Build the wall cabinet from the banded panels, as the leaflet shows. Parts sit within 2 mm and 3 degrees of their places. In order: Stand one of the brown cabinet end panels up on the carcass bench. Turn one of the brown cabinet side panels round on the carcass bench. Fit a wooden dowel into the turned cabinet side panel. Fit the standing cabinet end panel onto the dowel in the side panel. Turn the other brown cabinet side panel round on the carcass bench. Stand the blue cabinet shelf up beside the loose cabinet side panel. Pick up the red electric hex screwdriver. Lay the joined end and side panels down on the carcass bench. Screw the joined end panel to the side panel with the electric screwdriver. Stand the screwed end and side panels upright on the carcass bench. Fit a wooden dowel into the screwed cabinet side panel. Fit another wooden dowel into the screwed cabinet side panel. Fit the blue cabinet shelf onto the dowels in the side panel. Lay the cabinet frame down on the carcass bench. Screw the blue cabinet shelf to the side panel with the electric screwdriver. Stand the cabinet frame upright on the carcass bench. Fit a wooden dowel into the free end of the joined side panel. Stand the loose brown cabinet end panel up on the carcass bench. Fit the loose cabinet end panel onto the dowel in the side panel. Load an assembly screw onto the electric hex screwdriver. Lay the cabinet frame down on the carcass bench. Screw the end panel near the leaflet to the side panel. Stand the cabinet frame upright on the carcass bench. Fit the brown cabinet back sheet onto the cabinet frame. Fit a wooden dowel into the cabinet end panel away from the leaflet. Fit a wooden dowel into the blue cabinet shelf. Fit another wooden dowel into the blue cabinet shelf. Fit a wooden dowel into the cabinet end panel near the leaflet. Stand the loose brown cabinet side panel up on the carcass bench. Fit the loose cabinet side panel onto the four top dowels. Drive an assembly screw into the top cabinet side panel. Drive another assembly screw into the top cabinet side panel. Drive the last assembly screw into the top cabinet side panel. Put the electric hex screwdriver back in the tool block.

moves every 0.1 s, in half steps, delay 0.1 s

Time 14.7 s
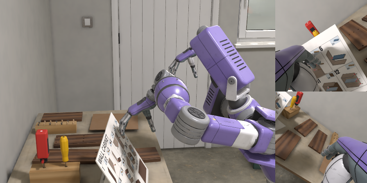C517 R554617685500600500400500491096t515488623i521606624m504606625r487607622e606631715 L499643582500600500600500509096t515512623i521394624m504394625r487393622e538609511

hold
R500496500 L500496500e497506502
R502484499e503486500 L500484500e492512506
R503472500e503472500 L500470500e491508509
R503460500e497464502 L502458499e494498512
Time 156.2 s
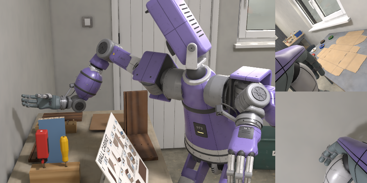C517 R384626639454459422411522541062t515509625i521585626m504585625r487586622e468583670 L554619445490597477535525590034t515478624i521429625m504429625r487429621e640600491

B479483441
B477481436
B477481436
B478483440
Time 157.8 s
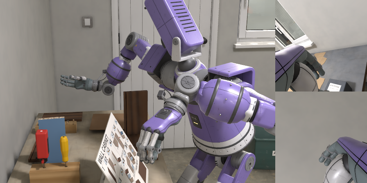C517 R408626718431458442430523567062t515509625i521585626m504585625r487586622e498583720 L507619479483597481562526574034t515478624i521429625m504429625r487429621e602600494

R503516521473510506500
R503518527467512505500
R503518527466514507500
R506518527466514507500
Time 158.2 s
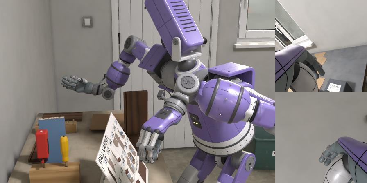C517 R409629724428444458434535566062t515509625i521585626m504585625r487586622e496587720 L507619479483597481562526574034t515478624i521429625m504429625r487429621e602600495

R504520526464514505500
R504518526464514505500
R503518527463514507500
R503518527466512507500
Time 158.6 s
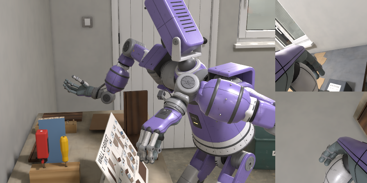C517 R410633731428433482439549562062t515509625i521585626m504585625r487586622e494591720 L507619479483597481562526574034t515478624i521429625m504429625r487429621e602600495

R503518527466512507500
R503516527466514507500
R503514524466514507500
R503516524464514505500
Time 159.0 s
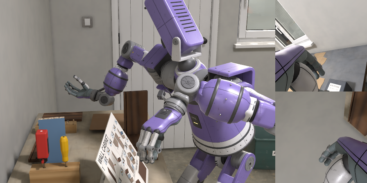C517 R411637738431428508442561553062t515509625i521585626m504585625r487586622e493594720 L507619479483597481562526574034t515478624i521429625m504429625r487429621e602600495

R502516526464514505500
R503514527463514507500
R502512523466512507500e514506506
R499510517466512504500e514504506
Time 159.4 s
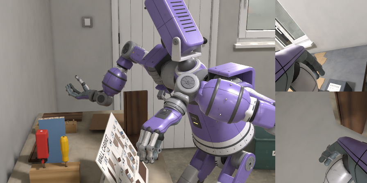C517 R412640745437430535443572540062t515509625i521585626m504585625r487586622e493594720 L507619479483597481562526574034t515478624i521429625m504429625r487429621e602600495

R496506504464512502500e512498505
R491500490465512500500
R485492471463512498500
R480484454463512495500
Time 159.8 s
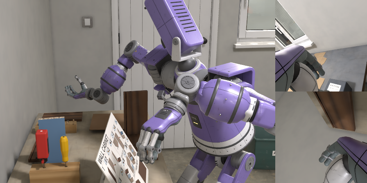C517 R410641745442442558445580525062t515509625i521585626m504585625r487586622e497594721 L507619479483597481562526574034t515478624i521429625m504429625r487429621e602600495

R473476438465512494500
R470472425465510491500
R469472420465508491500
R469470418465508491500
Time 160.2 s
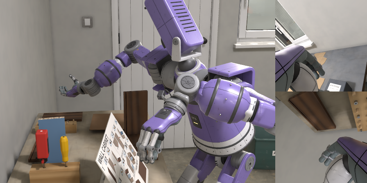C517 R405637732445464575451587507062t515509625i521585626m504585625r487586622e497594721 L507619479483597481562526574034t515478624i521429625m504429625r487429621e602600495

R467470419465510491500
R470472425467510490500
R483482454479506495500
R494494487
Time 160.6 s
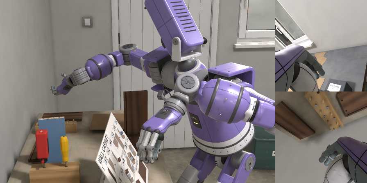C517 R398632715449488585457590487062t515509625i521585626m504585625r487586622e489597718 L507619479483597481562526574034t515478624i521429625m504429625r487429621e602600495

hold
R501502501500500500500
R500502500
R497498494497500500500
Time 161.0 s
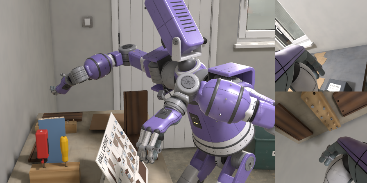C517 R398632715449489585457589486062t515509625i521585626m504585625r487586622e488597717 L507619479483597481562526574034t515478624i521429625m504429625r487429621e602600495

R486488467486504496500
R474476435472508493500
R467470422467508490500
R467470422464508490500
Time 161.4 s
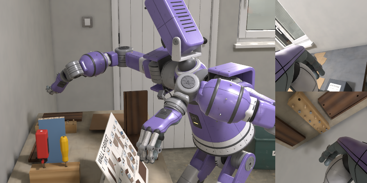C517 R394629705452503588460588475062t515509625i521585626m504585625r487586622e482599714 L507619479483597481562526574034t515478624i521429625m504429625r487429621e602600495

R469470423464510490500
R467468422465510491500
R466470420465510491500e441496443
R467470422465508491500e446488441
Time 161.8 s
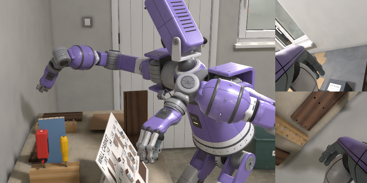C517 R388623688460531586464581454062t515509625i521585626m504585625r487586622e469601704 L507619479483597481562526574034t515478624i521429625m504429625r487429621e602600495

R473470419465508491500
R479476417465506488500
R486482410467502487500
R499488406467500487500
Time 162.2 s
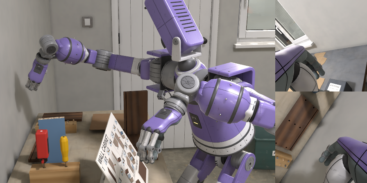C517 R382618669468556576468569435062t515509625i521585626m504585625r487586622e458598690 L507619479483597481562526574034t515478624i521429625m504429625r487429621e602600495

R514496402468496486500
R522504402470492484500
R528508402471490483500e487498471
R532510401471490483500
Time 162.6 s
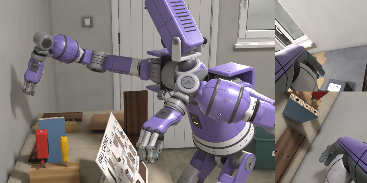C517 R386618646474576559479555419062t515509625i521585626m504585625r487586622e453597680 L507619479483597481562526574034t515478624i521429625m504429625r487429621e602600495

R532510401472490484500
R533512403474488483500
R532512404474488483500
R532512401471490483500
